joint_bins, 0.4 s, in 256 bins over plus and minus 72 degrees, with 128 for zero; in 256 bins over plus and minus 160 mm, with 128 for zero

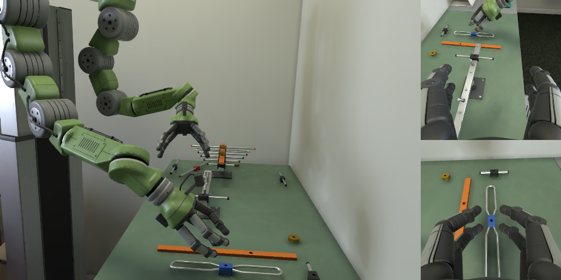R joints 12 4 30 50 51 -53 53, 688 -218 78, 72 28 -64, 37 -93 0, 30, tips 18 -23 147, 18 23 147, -18 22 147, -18 -22 147. L joints 7 -37 49 94 78 -100 55, 445 56 191, 37 -69 -62, -89 -46 -3, 126, tips 18 74 147, 18 -74 147, -18 -74 147, -18 74 147. Torso joints 807. Base. Camera 949 -846 444, -41 89 -20, 91 42 4

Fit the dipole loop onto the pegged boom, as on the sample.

126 140 117 117 129 138 119 60 128 128 128 128 128 128 128 128 128 128 128 128 128 128 128 128 128 128 128 255 128 128 128 128 128 128 128 128 128 128 128 128 128 128 128 128
